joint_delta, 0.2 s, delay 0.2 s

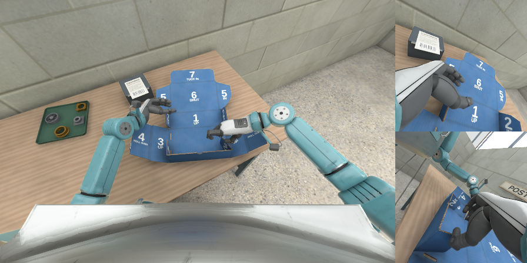R joints 23 33 -35 99 93 -63 -69, 377 -71 81, -1 43 -90, -2 90 43, 29, tips 16 16 107, 16 77 108, 6 43 74. L joints 7 10 -9 101 36 -43 63, 520 112 98, 31 -88 -36, -86 -42 29, 44, tips 15 -18 125, 21 -76 125, 4 -77 125. Torso joints 356. Base. Head 0 60. Camera 118 0 595, 50 0 -87, 0 -100 0

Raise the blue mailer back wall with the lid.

R493497501490506501485502t501496500i500500501m500499500 L498510474493487525523501t500500500i500500500m500500500 T499 B500500500 E499500
